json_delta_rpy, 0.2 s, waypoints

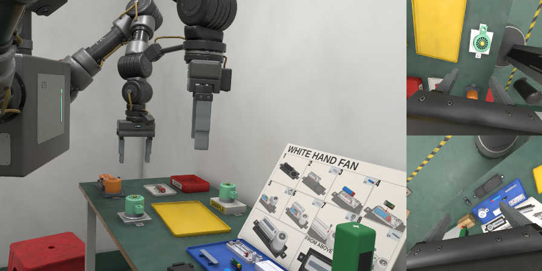R 496 -394 330, 0 0 -100, 0 100 0, 110. L 335 164 173, -1 1 -100, -95 -31 0, 70. Camera 455 -1014 414, 8 99 -13, 100 -7 6

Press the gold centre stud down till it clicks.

{"right": {"position": {"x": 0.0, "y": 0.8, "z": 0.6}}, "left": {"position": {"x": 1.7, "y": 2.5, "z": 1.7}, "rotation": {"roll": -0.6, "pitch": -0.3, "yaw": 0.2}}}
